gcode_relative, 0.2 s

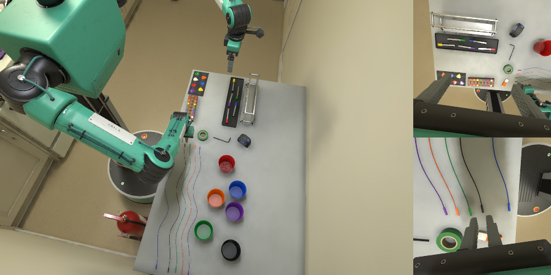R 386 3 63, 0 0 -100, -98 -19 0, 16. L 556 273 428, 0 0 -100, 0 -100 0, 110. Camera 656 -499 1182, -13 44 -89, 96 28 0

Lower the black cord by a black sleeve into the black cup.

T1 G91 G1 X0.1 Y-0.2 Z-5.7
